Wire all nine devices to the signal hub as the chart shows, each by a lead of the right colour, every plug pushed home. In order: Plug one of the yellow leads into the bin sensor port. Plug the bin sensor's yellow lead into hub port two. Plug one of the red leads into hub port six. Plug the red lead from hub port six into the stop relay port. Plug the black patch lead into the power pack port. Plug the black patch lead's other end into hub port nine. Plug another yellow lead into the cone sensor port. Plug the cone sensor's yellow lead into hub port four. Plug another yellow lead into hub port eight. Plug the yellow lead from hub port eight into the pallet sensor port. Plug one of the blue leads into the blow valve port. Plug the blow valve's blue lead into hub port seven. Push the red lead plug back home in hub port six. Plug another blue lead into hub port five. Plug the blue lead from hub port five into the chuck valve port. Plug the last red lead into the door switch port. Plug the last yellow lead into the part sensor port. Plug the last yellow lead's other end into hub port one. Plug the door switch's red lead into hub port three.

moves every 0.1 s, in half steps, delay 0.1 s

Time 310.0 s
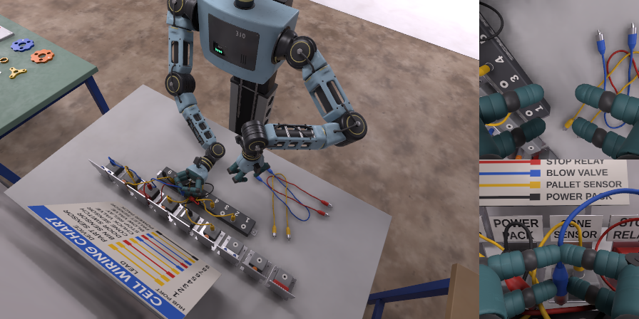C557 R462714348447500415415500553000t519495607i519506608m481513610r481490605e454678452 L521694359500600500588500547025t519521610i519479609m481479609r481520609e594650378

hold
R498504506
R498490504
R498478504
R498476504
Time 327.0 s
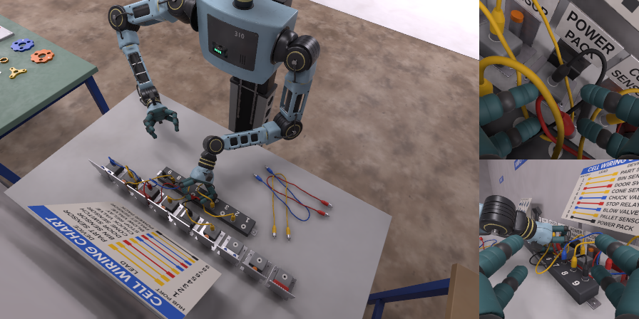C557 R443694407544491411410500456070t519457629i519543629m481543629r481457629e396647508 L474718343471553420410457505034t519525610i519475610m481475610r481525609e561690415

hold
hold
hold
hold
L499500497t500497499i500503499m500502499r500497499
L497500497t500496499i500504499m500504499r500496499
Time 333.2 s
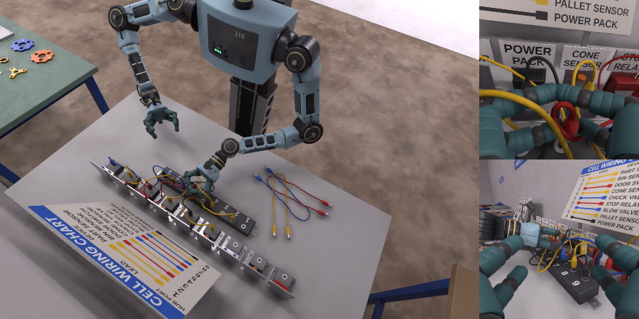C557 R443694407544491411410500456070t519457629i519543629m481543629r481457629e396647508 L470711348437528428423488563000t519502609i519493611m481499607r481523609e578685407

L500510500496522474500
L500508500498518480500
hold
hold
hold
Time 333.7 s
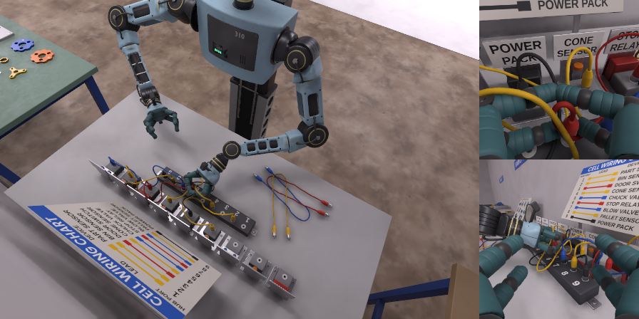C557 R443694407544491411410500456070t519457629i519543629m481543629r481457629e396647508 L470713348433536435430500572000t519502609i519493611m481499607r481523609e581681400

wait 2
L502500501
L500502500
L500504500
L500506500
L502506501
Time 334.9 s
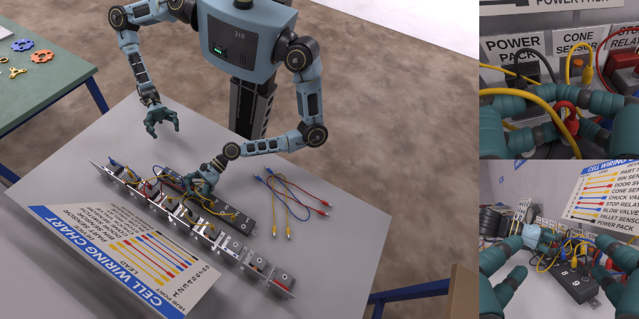C557 R443694407544491411410500456070t519457629i519543629m481543629r481457629e396647508 L470714348433537435431500572000t519502609i519493611m481499607r481523609e580681400

hold
L502502501
L502506501
L502510501
L502514501
L502518501
L502520501
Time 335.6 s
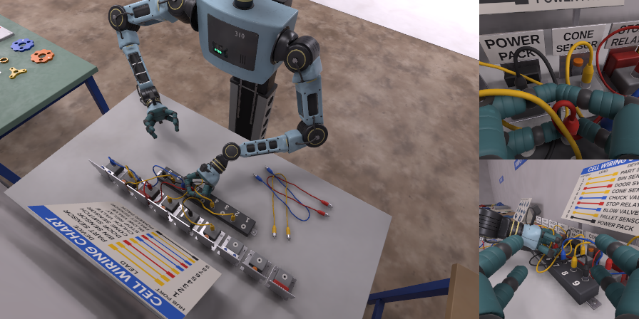C557 R443694407544491411410500456070t519457629i519543629m481543629r481457629e396647508 L470715348433537435431500572000t519502609i519493611m481499607r481523609e580681400

L502520501
hold
L503510499498500499500m500512490
L504502502
L504500502
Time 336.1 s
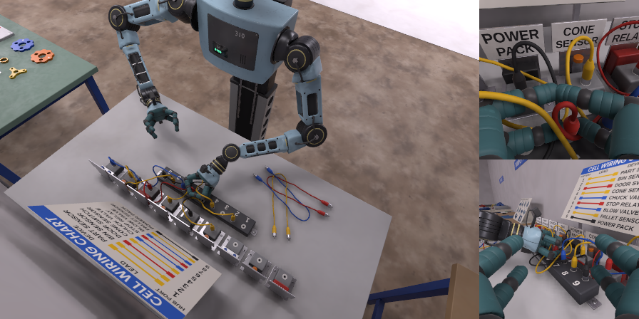C557 R443694407544491411410500456070t519457629i519543629m481543629r481457629e396648508 L469717348433537436431500572000t519502609i519493611m481499606r481523609e580681400

hold
hold
hold
hold
L502500501t500491492i500516486m500509493r500484491
Lt500505501i500502497m500495503r500493499
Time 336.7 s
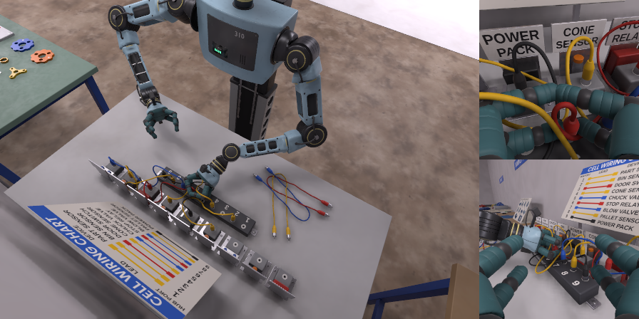C557 R443694407544491411410500456070t519457629i519543629m481543629r481457629e396647508 L469717348433537435431500572000t519502609i519493611m481499606r481523609e580681400

Lt500522506i500482504m500480509r500504505
Lt500527506i500479505m500474509r500509506
L500500500i500476505m500470507r500511506
Lt500512501i500485502m500482503r500511504
Lt500505500r500508503
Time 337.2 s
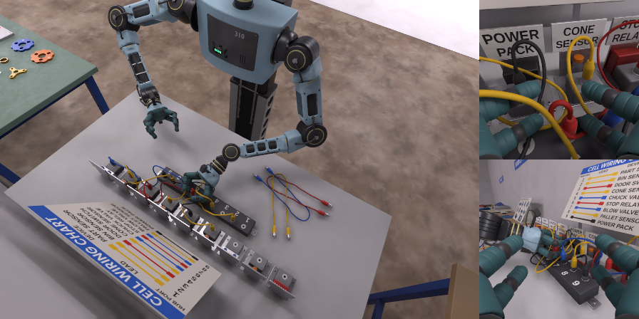C557 R443694407544491411410500456070t519457629i519543629m481543629r481457629e396647508 L469717348433537435431500572039t519529616i519473616m481473615r481530615e580681400

L500498504m500496500r500506502
hold
L498500504m500498500
L498500504m500499500r500503500
Lr500502500
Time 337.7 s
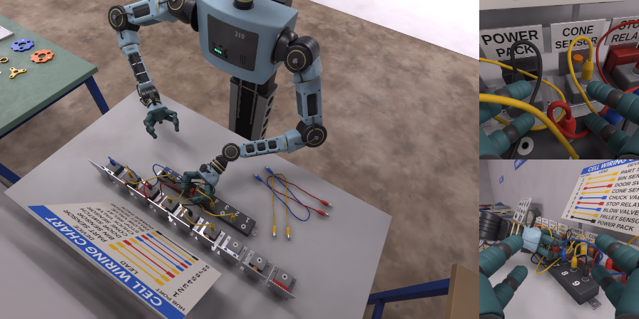C557 R443694407544491411410500456070t519457629i519543629m481543629r481457629e396647508 L469717349433537435431501572047t519532616i519468616m481468616r481534617e580681400

Lm500499500
Lm500499500r500502499
L503498503m500500501
L508498508m500500501r500502499
L513496514m500501500r500502500
L523494523m500500499
L535490534497500501500r500501500
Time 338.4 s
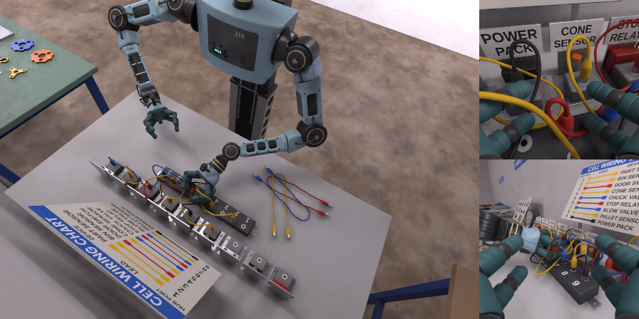C557 R443694407544491411410500456070t519457629i519543629m481543629r481457629e396647508 L470717350433537435431500572047t519532616i519468616m481468616r481533616e580681401

L547486544496498505500m500499500r500500499
L554476551493498506500
L559466555492496508500
L555454554492496509500
L551444548492496509500
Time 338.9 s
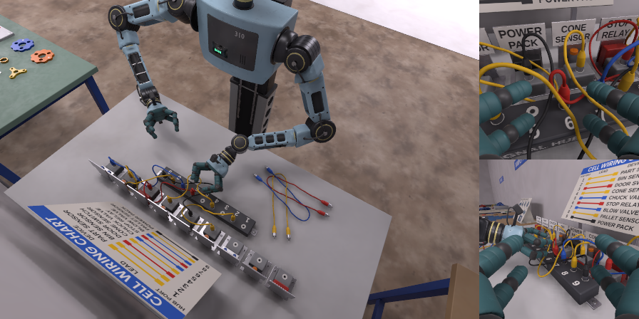C557 R443694407544491411410500456070t519457629i519543629m481543629r481457629e396647508 L478713358433534434430501572047t519532616i519468616m481468616r481532615e590680406

L543434542492496508500r500501500
L535430534493496506500
L526438526494498504500
L519452517
L511472509
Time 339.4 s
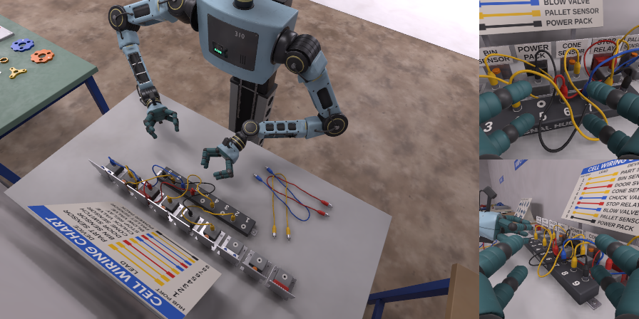C557 R443694407544491411410500456070t519457629i519543629m481543629r481457629e396648508 L487701366433528431429501570047t519532616i519468616m481468616r481532615e599675410

L507486505499500502500
hold
hold
hold
hold
B500505500
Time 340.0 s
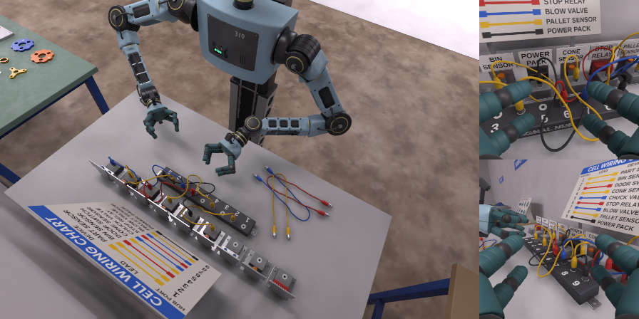C557 R443694407544491411410500456070t519457629i519543629m481543629r481457629e396647508 L488697367433526431428501570047t519532616i519468616m481468616r481532615e601673409

B500513500
B500522500
L508500497 B500531500
B500539500
B500546500
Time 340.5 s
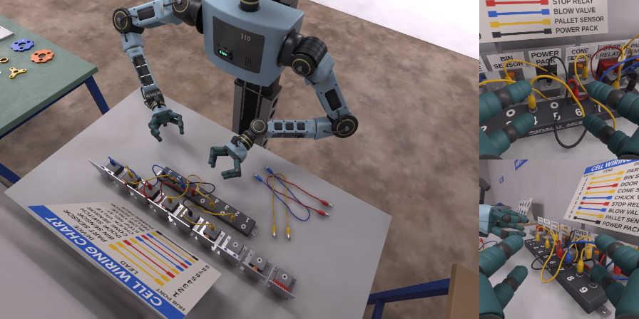C557 R450694403544491411410500456070t519457629i519543629m481543629r481457629e404648503 L495697363433526431428501570047t519532616i519468616m481468616r481532615e609673405

B500553500
B500559500
B500563500
B500567500
B500569500
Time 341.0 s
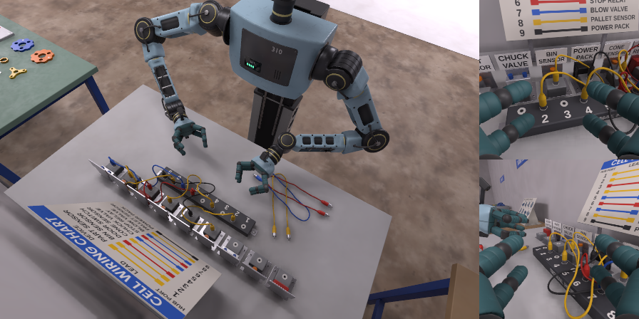C557 R475694387544491411410500456070t519457629i519543629m481543629r481457629e428648488 L520697347433526431428501570047t519532616i519468616m481468616r481532615e633673389

B500570500
B500569501
B500568501
B500565500
B500561500
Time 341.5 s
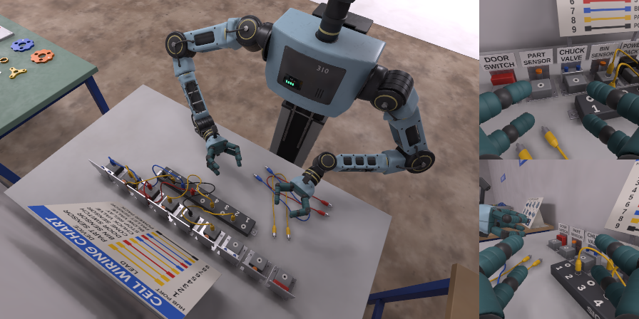C557 R507694367544491411410500456070t519457629i519543629m481543629r481457629e460647468 L552697328433526431428501570047t519532616i519468616m481468616r481532615e665673370

B500555500
B501549500
B501542500
B500535500
B500526500
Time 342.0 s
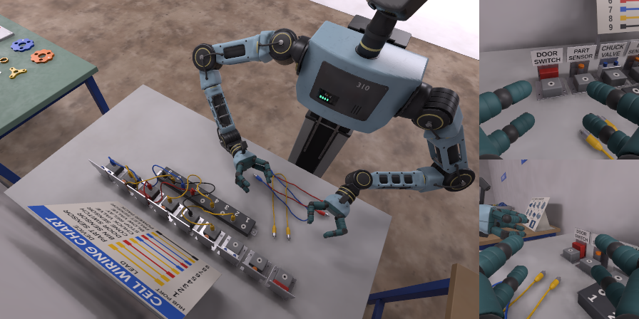C557 R532694352544491411410500456070t519457629i519543629m481543629r481457629e484648453 L577697312433526431428500570047t519532616i519468616m481468616r481532615e689673355

B500517500
B500508500
hold
hold
hold
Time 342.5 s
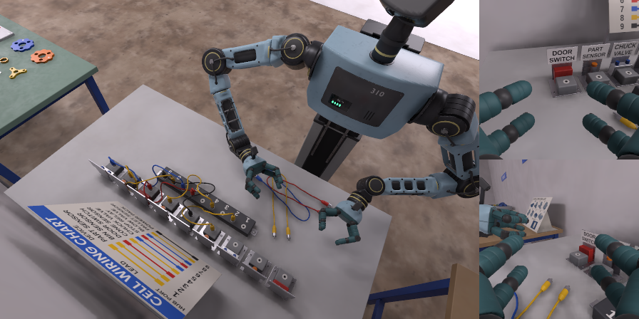C557 R538694348544491411410500456070t519457629i519543629m481543629r481457629e491647449 L584697308433526431428501570047t519532616i519468616m481468616r481532615e696674351

hold
hold
R504496510501500503500t500506493i500490488m500490488r500510488
R506494518505500504500t500515483i500485483m500485483r500515483
R517494511515496515500i500486484m500486484
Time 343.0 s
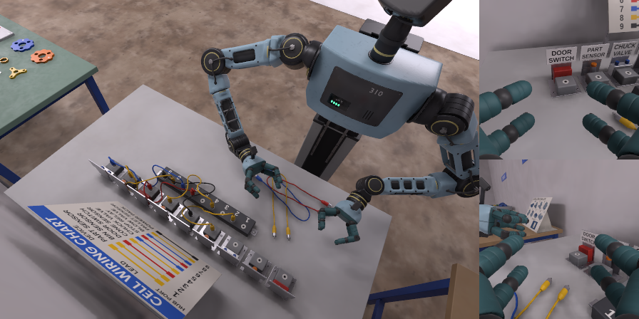C557 R538694348544491411410500456066t519459628i519541628m481541627r481459627e491647449 L583697308433526431428501570047t519532616i519468616m481468616r481532615e696673351

R528498496528492527500t500510488i500491489m500491489r500509489
R536504487536488539500t500508493i500492493m500492493r500508493
R537512485539486547500t500501499i500499499m500499499r500502499
R534520492539484551500t500505497i500492496m500492496r500508496
R528524501538482553500t500503499i500498499m500497499r500502499
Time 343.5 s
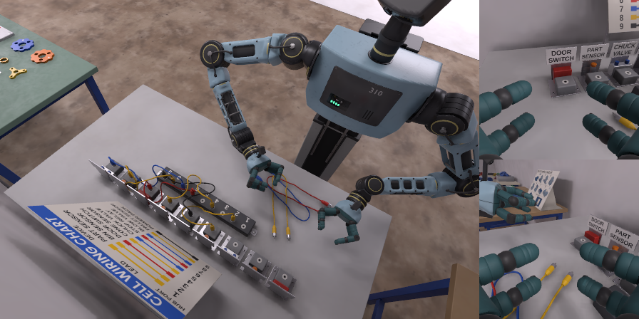C557 R543695348548515413413492451032t519476610i519525610m481525610r481475610e490643452 L583697308433526431428501570047t519532616i519468616m481468616r481532615e696674351

R523528512538482553500t500502499m500498499
R517532520538484553500t500502499i500496499m500497499r500504499
R511534526540488554500t500501500i500499500m500499500r500501500
R503536529540492554500e504522491
R497536533543496553500
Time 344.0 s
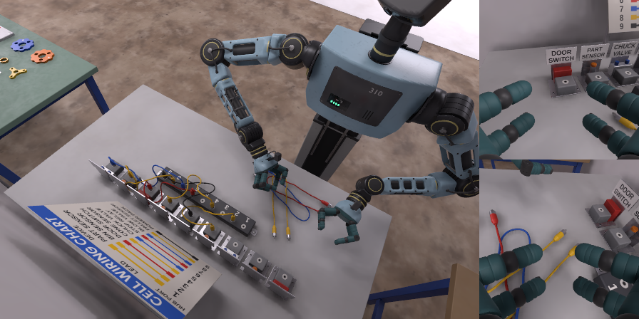C557 R547702350544553428425477437025t519479609i519520609m481520609r481480609e490643452 L583697308433526431428501570047t519532616i519468616m481468616r481532615e696674351

R493536538546498550500
R488534543550500547500
R487536547553504544500
R483538551559506540500
R480538557563510535500
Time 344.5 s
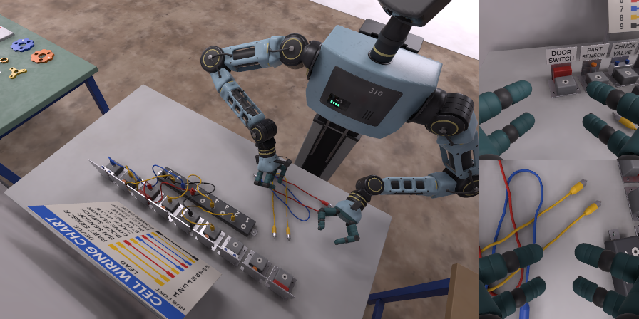C557 R545710358522584451435475428025t519479609i519521609m481520609r481479609e491648446 L583697308433526431428501570047t519532616i519468616m481468616r481532615e696674351

R478540562566512528500
R478542562566514524500
R482540553554514516500
R487536540541510511500
R494526526
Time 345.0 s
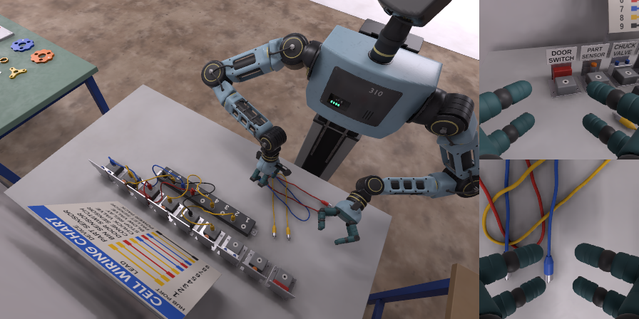C557 R540719370502599489432494427025t519479609i519521609m481520609r481479609e492654435 L583697308433526431428501570047t519532616i519468616m481468616r481532615e696674351

hold
hold
hold
R501500503
hold
hold
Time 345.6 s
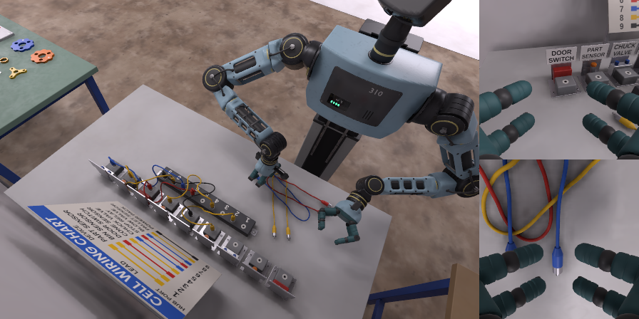C557 R539722373500600500431500428025t519479609i519521609m481520609r481479609e493656433 L583697308433526431428501570047t519532616i519468616m481468616r481532615e696674351

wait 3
R498518504
R496536505502502501500
R493550506
R493552506
R496544505
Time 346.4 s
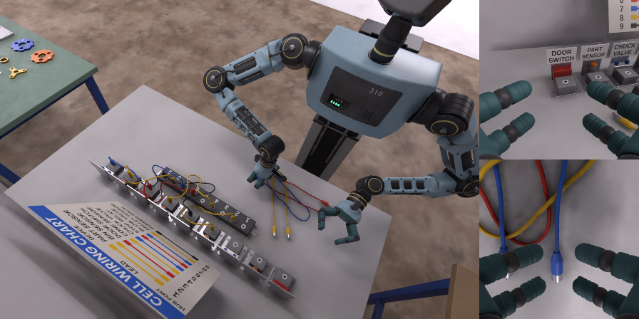C557 R539728374500600501430500428025t519479609i519521609m481520609r481479609e494657433 L583697308433526431428501570047t519532616i519468616m481468616r481532615e696674351

R497532503
R494520498
R489512489
R482506481
R477502477
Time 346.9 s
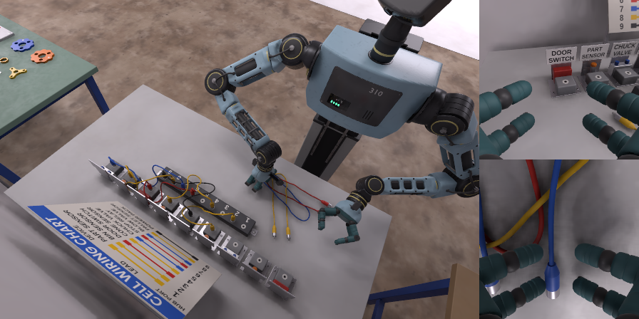C557 R537734373500600501430500429025t519479609i519521609m481520609r481479609e495659433 L583697308433526431428501570047t519532616i519468616m481468616r481532615e696674351

R484502482
R492504492e497494492
R500506500
R504506506t500505500i500495500m500495500r500505500
R504506506
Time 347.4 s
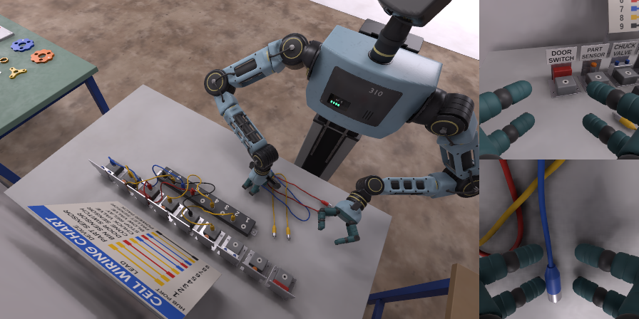C557 R535734370500600501430500429025t519479609i519521609m481520609r481479609e495658432 L583697308433526431428501570047t519532616i519468616m481468616r481532615e696674351

R503504503t500505500i500495500r500505500
R501504503t500505500i500495500m500495500r500505500
Rt500505500i500495500m500495500r500505500
R501504503t500505500i500495500r500505500
Rt500505500i500495500m500501500r500499500
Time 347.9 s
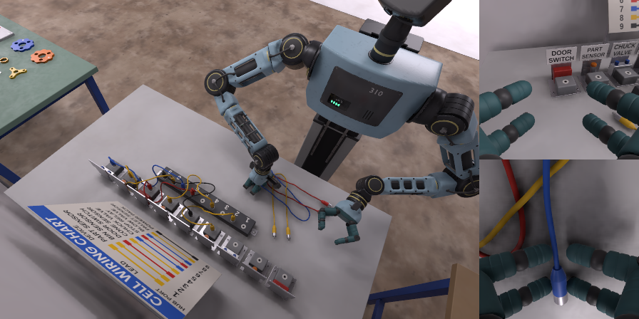C557 R535735371500600500430500429009t519488609i519513609m481514609r481486609e495658432 L583697308433526431428501570047t519532616i519468616m481468616r481532615e696673351

R500506500t500505500i500495500
Rt500505500i500495500
R500506500t500504501i500496501
R499508502t500502499i500497499m500497499r500503499
Rt500506495i500491493m500490494r500511494
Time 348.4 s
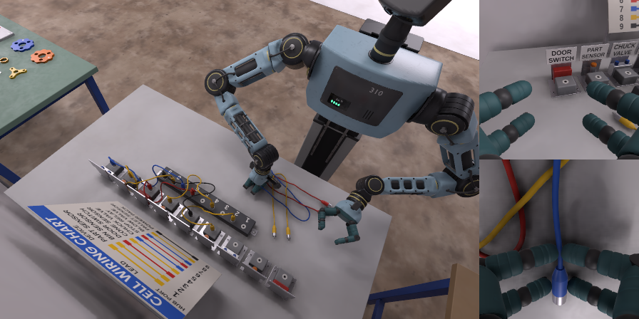C557 R535735371500600500430500428001t519492609i519509609m481515609r481485609e495658432 L583697308433526431428501570047t519532616i519468616m481468616r481532615e696674351

Rt500509491i500485487m500484488r500516488
Rt500510492i500484487m500484488r500516488
Ri500485488
hold
hold
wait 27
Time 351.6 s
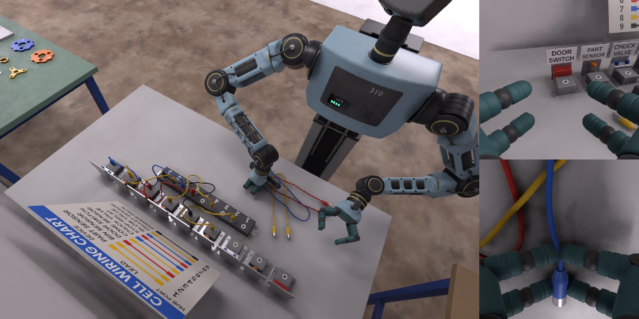C557 R535736371500600500430500429000t519493607i519508607m481513607r481488607e495658432 L583697308433526431428501570047t519532616i519468616m481468616r481532615e696674351

hold
R501500503
R501494503
R501484503
R503470499
R511454494
R521440487499500497500
R540424471496502494500
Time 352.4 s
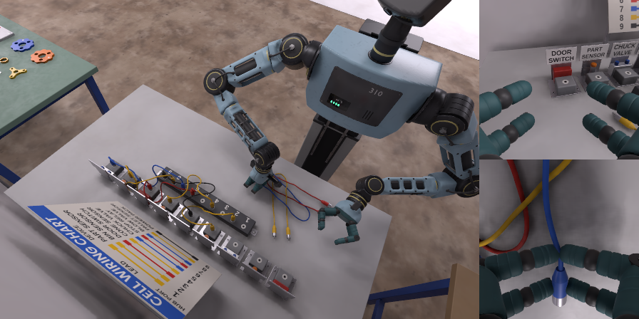C557 R536731370500600500430500429000t519493607i519508607m481513607r481488607e494657432 L583697308433526431428501570047t519532616i519468616m481468616r481532615e696674351

R558412455490502487500
R574408442482504475500
R581410432474504465500
R581414432466506457500
R578420433459506452500
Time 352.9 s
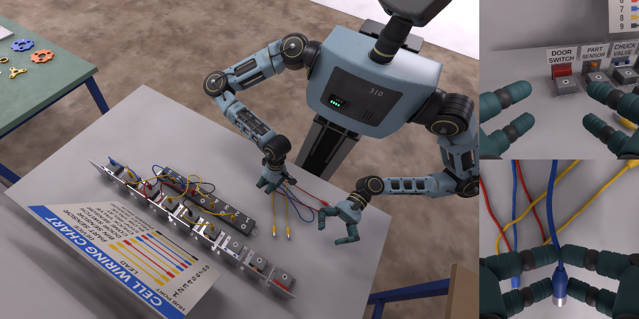C557 R548714360513599490429502430000t519493607i519508607m481513607r481488607e494657426 L583697308433526431428501570047t519532616i519468616m481468616r481532615e696674351

R571422439455506453500e496498520
R565422443451506451500
R559420447449504452500
R555418452448504454500
R549414456445506455500
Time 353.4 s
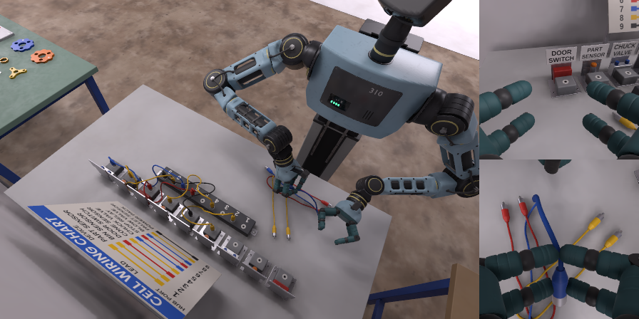C557 R563697347542582460427504432000t519493607i519508607m481513607r481488607e494657429 L583697308433526431428501570047t519532616i519468616m481468616r481532615e696673351

R548410459444506457500
R543408464444506457500
R540404467444504457500
R537400470444504457500
R536396472444504457500
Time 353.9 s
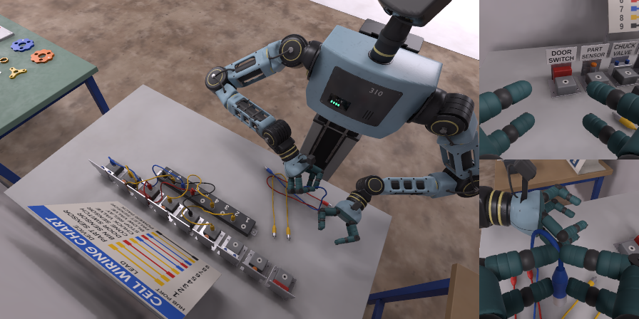C557 R572679338559547435425501433000t519493607i519508607m481513607r481488607e495659435 L583697308433526431428501570047t519532616i519468616m481468616r481532615e696673351

R534392475445502455500
R533390477445500455500
R531386478445500455500
R528382479448498454500
R527378481450496455500
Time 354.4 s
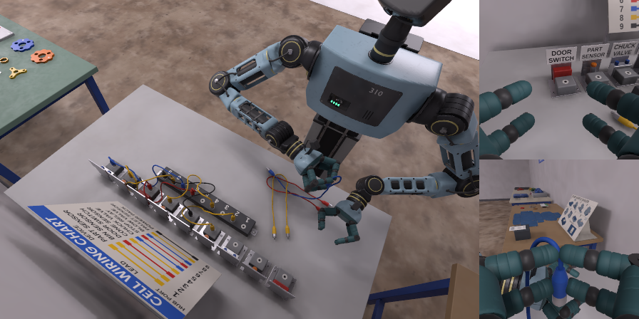C557 R579656332566502425425499434000t519493608i519508607m481513607r481488607e499664436 L583697308433526431428501570047t519532616i519468616m481468616r481532615e696673351

R525374482451494456500
R524376484455492457500e500488428
R521380487461490460500e507490427
R517390490468488467500e511494433
R515402491475490472500e512496440
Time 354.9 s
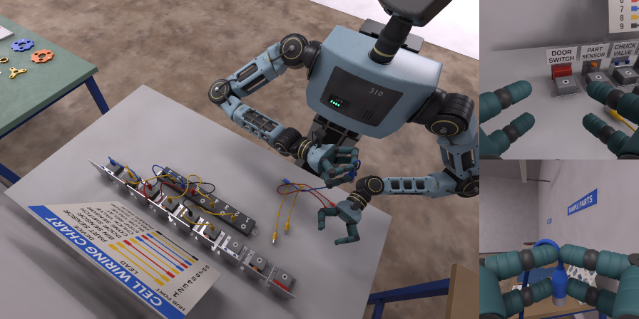C557 R584630328564461434428500430000t519493608i519507607m481513607r481488607e499663424 L583697308433526431428501570047t519532616i519468616m481468616r481532615e696673351

R512416492479492478500e513496449
R509426493484494482500e514498456
R507440494488496486500
R506450496493496491500
R503462497496498494500
